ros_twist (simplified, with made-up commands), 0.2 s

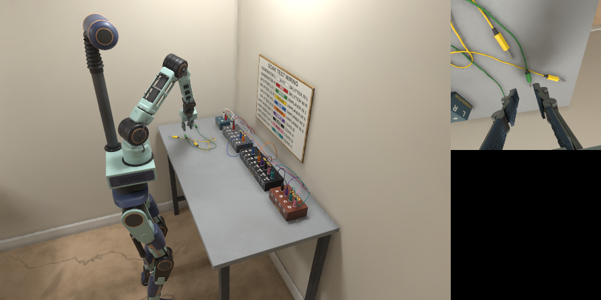R 362 463 106, 2 51 -86, -99 -9 -8, 33. Base. Camera 41 -1360 1098, 25 80 -54, 95 -30 0

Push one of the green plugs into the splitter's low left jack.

twist: {linear: {x: -0.021, y: -0.001, z: -0.096}, angular: {x: 0.24, y: 0.24, z: -0.24}}
gripper: {position: 0.033}
cmd_vel: {linear: {x: 0.000, y: 0.000}, angular: {z: 0.00}}
